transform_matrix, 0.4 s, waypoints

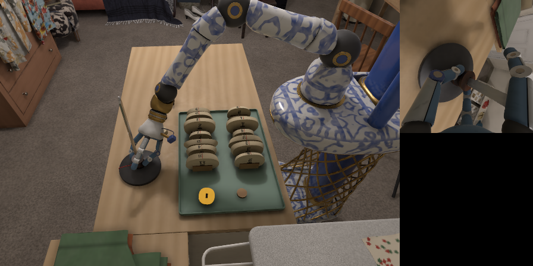R 690 138 57, 39 60 -69, 84 7 53, 77, tips 0 -13 148, 71 41 147, -37 23 149. Base. Camera 524 681 803, -4 -66 -75, -100 7 0
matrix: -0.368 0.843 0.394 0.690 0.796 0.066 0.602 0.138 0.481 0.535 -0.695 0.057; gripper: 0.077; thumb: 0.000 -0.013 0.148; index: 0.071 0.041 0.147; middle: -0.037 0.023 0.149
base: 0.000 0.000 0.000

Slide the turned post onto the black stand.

matrix: -0.368 0.843 0.394 0.690 0.796 0.066 0.601 0.139 0.481 0.535 -0.695 0.056; gripper: 0.061; thumb: 0.000 -0.002 0.143; index: 0.071 0.041 0.146; middle: -0.025 0.014 0.146
